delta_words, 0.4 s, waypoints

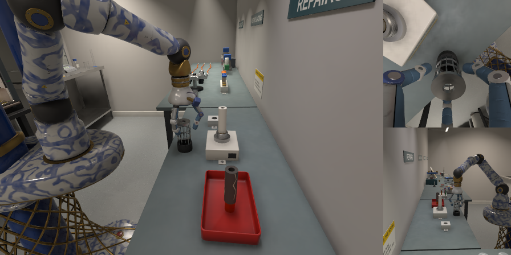R -44 295 612, -1 100 -1, -100 -1 -5, 62, tips 0 -39 146, 34 20 146, -34 20 146. Camera 388, -2 44 90, 100 5 0

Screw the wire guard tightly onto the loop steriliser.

R right 0 close 29t500517498i481489496m519489496
